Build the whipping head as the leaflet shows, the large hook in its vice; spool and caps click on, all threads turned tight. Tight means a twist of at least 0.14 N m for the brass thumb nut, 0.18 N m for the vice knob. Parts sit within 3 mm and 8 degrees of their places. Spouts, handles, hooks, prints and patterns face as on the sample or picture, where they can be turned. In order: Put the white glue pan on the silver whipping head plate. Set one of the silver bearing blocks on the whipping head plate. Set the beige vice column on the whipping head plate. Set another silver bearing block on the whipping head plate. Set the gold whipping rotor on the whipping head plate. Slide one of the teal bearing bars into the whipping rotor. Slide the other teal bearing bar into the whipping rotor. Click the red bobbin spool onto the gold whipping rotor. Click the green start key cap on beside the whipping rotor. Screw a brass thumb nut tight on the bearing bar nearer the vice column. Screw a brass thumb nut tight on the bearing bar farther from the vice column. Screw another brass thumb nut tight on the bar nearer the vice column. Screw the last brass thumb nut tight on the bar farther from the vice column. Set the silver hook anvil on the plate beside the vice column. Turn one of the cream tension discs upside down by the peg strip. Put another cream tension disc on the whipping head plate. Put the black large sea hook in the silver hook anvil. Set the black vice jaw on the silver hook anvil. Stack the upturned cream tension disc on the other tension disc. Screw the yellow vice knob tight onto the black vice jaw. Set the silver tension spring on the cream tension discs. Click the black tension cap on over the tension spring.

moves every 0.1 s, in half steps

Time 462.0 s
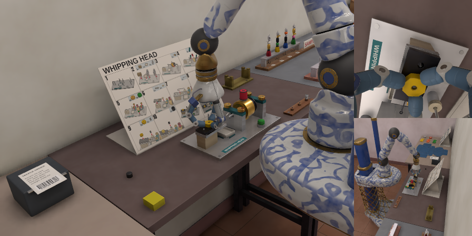C527 R511629488500600500452500588022t500481632i520507632m486512631e563505478

R498500499500542500500i482497490
R498500499502528501500i481498490m509488492
R500500500502520501500
R500500500500518500500i481500490m509486491
R502500501500520500500
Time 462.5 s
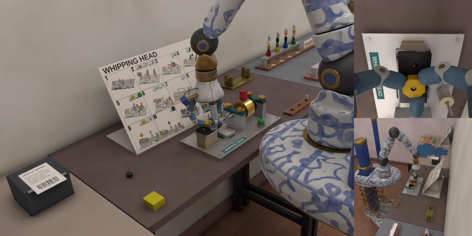C527 R510630488500600500476500597022t500482632i519504632m486514631e562504476

R502500501500520500500i481502490m508484491
R502500501500520500500
R502500501500518500500i480504490m507482491
R502500501500518500500
R502500501500520500500i480505490
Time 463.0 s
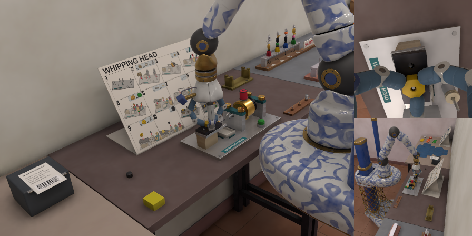C527 R510630488500600500491500600022t500482631i519504632m486514632e561504475

R502500501500520500500m507481490
R502500501500520500500i479506489
R500500500500500500500
Ri479506490m507480490
hold
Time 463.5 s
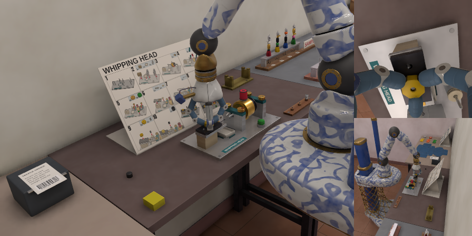C527 R510630488500600500497500600022t500481632i518506632m485512632e561504475

hold
hold
R502500501500500500500i483500491m510485490
Rt500504498i492501497m504492497
R502498501500498500500t500499500i500499500m501500500
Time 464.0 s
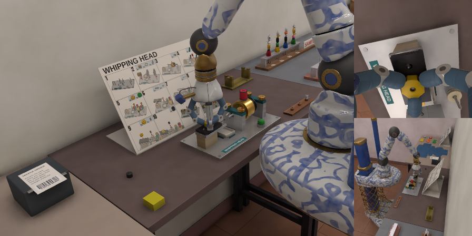C527 R510629488500600500496500600022t500481632i517507632m484512632e561504475

R502498501500494500500i501500500m499501500
R502498499500492500500t500498500i502501500m498501500
R500496500500494500500t500498500i502502500m497500500
R500496500500496500500t500496500i503503500m496501500
Rt500495500i504505500m495501500
